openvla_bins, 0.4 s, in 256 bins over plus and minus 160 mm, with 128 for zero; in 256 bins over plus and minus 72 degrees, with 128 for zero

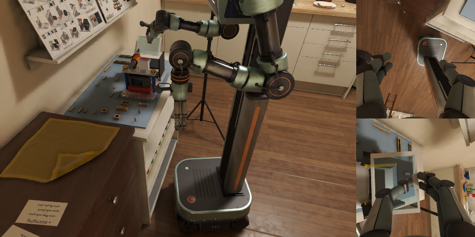R -160 -456 1393, -37 1 93, 17 -98 8, 5, tips 0 -12 144, 12 11 147, -12 11 146. L 2 -11 909, -2 77 63, -9 -63 77, 100, tips 0 60 146, 12 -58 147, -12 -58 147. Base. Camera 789, 2 -77 -63

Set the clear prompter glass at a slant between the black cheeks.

128 140 137 131 129 129 0 128 128 128 128 128 128 128 128 128 128 128 128 128 128 128 203 128 128 128 128 128 128 128 128 128 128 128 128
